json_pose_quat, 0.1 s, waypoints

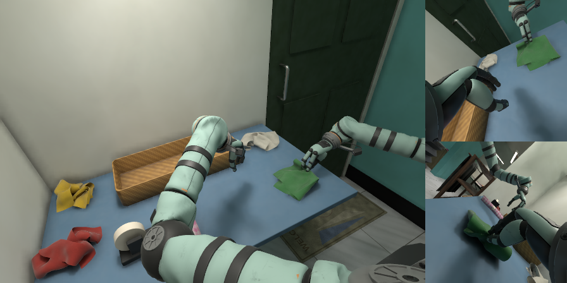R 525 -121 822, 0 52 -85, 0 85 52, 0, tips 12 30 105, 19 40 105, 4 41 105. L 581 130 907, -8 -6 -100, -60 80 0, 32, tips 12 -17 104, 18 -61 105, 3 -62 105. Base. Camera 98 397 1370, 77 -30 -56, -42 -91 -8
{"right": {"position": [0.525, -0.121, 0.822], "rotation": [0.002, -0.001, 0.963, 0.270], "gripper": 0.000, "thumb": [0.012, 0.030, 0.105], "index": [0.019, 0.040, 0.105], "middle": [0.004, 0.041, 0.105]}, "left": {"position": [0.581, 0.130, 0.907], "rotation": [0.046, 0.315, -0.948, 0.017], "gripper": 0.032, "thumb": [0.012, -0.017, 0.104], "index": [0.018, -0.061, 0.105], "middle": [0.003, -0.062, 0.105]}, "base": [0.000, 0.000, 0.000]}

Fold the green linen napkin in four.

{"right": {"position": [0.526, -0.136, 0.811], "rotation": [0.001, -0.001, 0.959, 0.283], "thumb": [0.015, 0.054, 0.095], "index": [0.016, 0.027, 0.098], "middle": [0.004, 0.035, 0.102]}, "left": {"position": [0.581, 0.127, 0.904], "rotation": [0.021, 0.307, -0.951, 0.007], "middle": [0.003, -0.061, 0.105]}, "base": [0.000, 0.000, 0.001]}
